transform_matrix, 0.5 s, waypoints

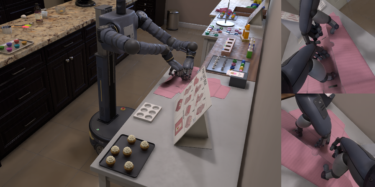R 546 -36 41, 0 1 -100, 99 12 0, 31, tips 15 15 107, 16 79 107, 6 44 74, -10 40 66, -22 39 60. L 569 50 17, 1 0 -100, -18 98 -1, 55, tips 14 -14 124, 20 -82 125, 4 -85 125, -12 -86 122, -28 -88 109. Base. Camera 1233 -1685 964, -44 74 -52, 85 52 3
right matrix: -0.125 0.992 -0.004 0.546 0.992 0.125 0.007 -0.036 0.008 -0.003 -1.000 0.041; gripper: 0.031; thumb: 0.015 0.015 0.107; index: 0.016 0.079 0.107; middle: 0.006 0.044 0.074; ring: -0.010 0.040 0.066; little: -0.022 0.039 0.060
left matrix: -0.984 -0.176 0.013 0.569 -0.176 0.984 -0.003 0.050 -0.012 -0.005 -1.000 0.017; gripper: 0.055; thumb: 0.014 -0.014 0.124; index: 0.020 -0.082 0.125; middle: 0.004 -0.085 0.125; ring: -0.012 -0.086 0.122; little: -0.028 -0.088 0.109
base: 0.000 0.000 0.000

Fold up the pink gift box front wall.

right matrix: -0.159 0.987 0.022 0.531 0.987 0.159 0.005 -0.036 0.001 0.022 -1.000 0.053; gripper: 0.029; thumb: 0.015 0.016 0.106; little: -0.021 0.039 0.060
left matrix: -0.985 -0.174 0.001 0.569 -0.174 0.985 -0.002 0.052 -0.001 -0.002 -1.000 0.005; gripper: 0.060; thumb: 0.015 -0.010 0.125; index: 0.021 -0.084 0.126; ring: -0.012 -0.087 0.122
